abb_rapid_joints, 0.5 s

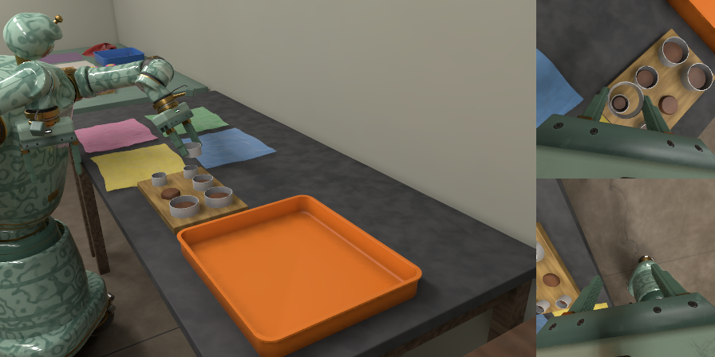R joints 153 74 -106 123 -116 132 -126, 432 -340 163, 0 -1 -100, -80 -61 0, 86. L joints 119 10 -87 85 -137 96 -149, 651 -34 112, 47 -13 -87, -28 -96 -1, 57. Torso joints 125. Base. Camera 1096 -1289 606, -16 90 -41, 99 16 -4
T_ROB_R: MoveAbsJ [152.7,74.1,-105.8,123.1,-115.6,132.3,-125.6], vmax, fine, tool0;
T_ROB_R: g_MoveTo 85.5;
T_ROB_L: MoveAbsJ [118.8,9.6,-87.0,85.1,-137.4,96.4,-148.5], vmax, fine, tool0;
T_ROB_L: g_MoveTo 56.8;
Set_torso [124.6];
Set_base [0.0,0.0,0.0];

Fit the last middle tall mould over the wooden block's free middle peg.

T_ROB_R: MoveAbsJ [152.6,74.1,-105.7,123.0,-115.5,132.3,-125.5], vmax, fine, tool0;
T_ROB_L: MoveAbsJ [117.8,-4.6,-87.1,73.6,-134.6,90.8,-152.8], vmax, fine, tool0;
T_ROB_L: g_MoveTo 55.2;
Set_base [0.0,0.1,0.0];
